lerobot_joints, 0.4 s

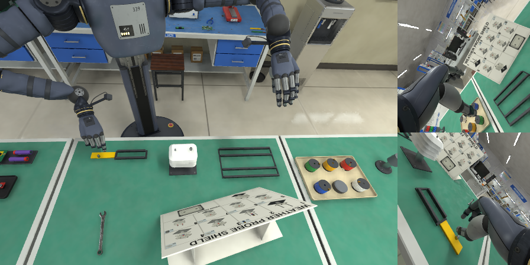R joints 57 71 -119 134 -29 -67 103, 375 -260 73, 33 -8 -94, 94 13 32, 11, tips 15 28 125, 16 65 126, 6 44 75, -10 40 66, -21 39 60. L joints 109 74 -108 105 77 -34 0, 610 347 347, 42 10 -90, -77 56 -30, 92, tips 15 6 124, 21 -101 125, 4 -100 126, -12 -101 122, -27 -97 106. Torso joints 768. Camera 900 -137 763, -50 32 -80, 45 89 8
{"right_j1.pos": 56.6, "right_j2.pos": 71.2, "right_j3.pos": -118.7, "right_j4.pos": 134.1, "right_j5.pos": -29.0, "right_j6.pos": -66.9, "right_j7.pos": 102.9, "right_grip.pos": 12, "right_thumb_x.pos": 14.6, "right_thumb_y.pos": 28.1, "right_thumb_z.pos": 124.6, "right_index_x.pos": 15.6, "right_index_y.pos": 65.0, "right_index_z.pos": 125.7, "right_middle_x.pos": 6.1, "right_middle_y.pos": 43.5, "right_middle_z.pos": 74.6, "right_ring_x.pos": -9.6, "right_ring_y.pos": 40.2, "right_ring_z.pos": 66.4, "right_little_x.pos": -21.1, "right_little_y.pos": 38.7, "right_little_z.pos": 59.7, "left_j1.pos": 109.1, "left_j2.pos": 73.9, "left_j3.pos": -107.9, "left_j4.pos": 104.7, "left_j5.pos": 77.0, "left_j6.pos": -33.9, "left_j7.pos": 0.3, "left_grip.pos": 96, "left_thumb_x.pos": 14.6, "left_thumb_y.pos": 6.4, "left_thumb_z.pos": 124.3, "left_index_x.pos": 21.0, "left_index_y.pos": -100.7, "left_index_z.pos": 125.1, "left_middle_x.pos": 4.0, "left_middle_y.pos": -100.0, "left_middle_z.pos": 125.6, "left_ring_x.pos": -12.5, "left_ring_y.pos": -100.9, "left_ring_z.pos": 121.6, "left_little_x.pos": -27.0, "left_little_y.pos": -96.8, "left_little_z.pos": 106.1, "t1.pos": 767.9}

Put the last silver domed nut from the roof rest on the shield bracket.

{"right_j1.pos": 52.7, "right_j2.pos": 76.3, "right_j3.pos": -120.9, "right_j4.pos": 131.0, "right_j5.pos": -38.7, "right_j6.pos": -62.3, "right_j7.pos": 109.3, "right_grip.pos": 12, "right_thumb_x.pos": 14.7, "right_thumb_y.pos": 28.0, "right_thumb_z.pos": 124.7, "right_index_x.pos": 15.7, "right_index_y.pos": 65.8, "right_index_z.pos": 125.8, "right_middle_x.pos": 6.1, "right_middle_y.pos": 43.4, "right_middle_z.pos": 74.4, "right_ring_x.pos": -10.4, "right_ring_y.pos": 40.3, "right_ring_z.pos": 66.2, "right_little_x.pos": -20.8, "right_little_y.pos": 38.7, "right_little_z.pos": 59.5, "left_j1.pos": 109.1, "left_j2.pos": 73.9, "left_j3.pos": -107.9, "left_j4.pos": 104.6, "left_j5.pos": 76.9, "left_j6.pos": -33.8, "left_j7.pos": 0.3, "left_grip.pos": 95, "left_thumb_x.pos": 14.6, "left_thumb_y.pos": 6.3, "left_thumb_z.pos": 124.3, "left_index_x.pos": 21.0, "left_index_y.pos": -100.7, "left_index_z.pos": 125.1, "left_middle_x.pos": 4.0, "left_middle_y.pos": -100.2, "left_middle_z.pos": 125.5, "left_ring_x.pos": -12.4, "left_ring_y.pos": -100.4, "left_ring_z.pos": 121.4, "left_little_x.pos": -27.6, "left_little_y.pos": -99.8, "left_little_z.pos": 104.9, "t1.pos": 768.0}
